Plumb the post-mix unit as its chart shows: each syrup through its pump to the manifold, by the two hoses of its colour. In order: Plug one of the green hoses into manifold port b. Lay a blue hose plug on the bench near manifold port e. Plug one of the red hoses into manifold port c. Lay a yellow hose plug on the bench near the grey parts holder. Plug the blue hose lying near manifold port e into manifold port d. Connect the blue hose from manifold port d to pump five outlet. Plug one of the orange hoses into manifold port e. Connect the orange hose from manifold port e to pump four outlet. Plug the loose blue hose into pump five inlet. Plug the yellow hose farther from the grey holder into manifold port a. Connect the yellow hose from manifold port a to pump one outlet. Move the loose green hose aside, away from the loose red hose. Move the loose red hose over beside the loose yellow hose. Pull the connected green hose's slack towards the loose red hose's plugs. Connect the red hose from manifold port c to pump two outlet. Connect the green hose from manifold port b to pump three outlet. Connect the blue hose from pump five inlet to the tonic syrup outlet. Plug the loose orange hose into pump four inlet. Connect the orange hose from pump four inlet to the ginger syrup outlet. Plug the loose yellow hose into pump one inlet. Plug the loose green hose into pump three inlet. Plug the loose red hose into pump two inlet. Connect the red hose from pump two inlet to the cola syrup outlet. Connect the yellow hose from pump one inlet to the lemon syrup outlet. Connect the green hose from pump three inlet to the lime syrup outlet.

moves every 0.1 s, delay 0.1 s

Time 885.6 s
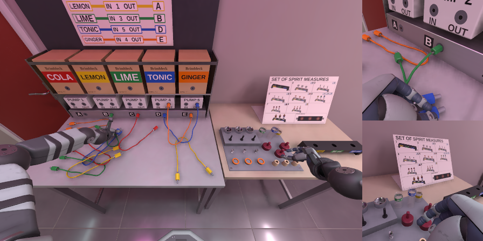C544 R602613320464577553583500556017t513519605i513559605m506536562r492534556e621594222 L404653382545568558589475461000t513468605i513452605m505463562r492466555e392572289 E500545

Lt500510500i499490500
hold
Li500496500
hold
hold
hold
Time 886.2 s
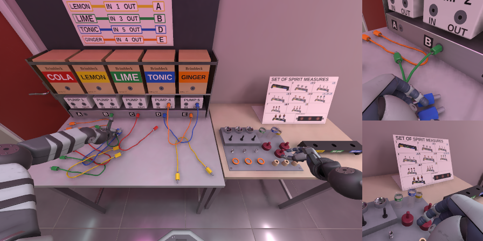C544 R602613320464577553583500556017t513519605i513559605m506536562r492534556e621594222 L404653383545568558589476461015t513480605i513442605m505463562r492466555e393573290 E500545

L500503499
L499507499
L499509499
L498509499
L498508500
L497509500
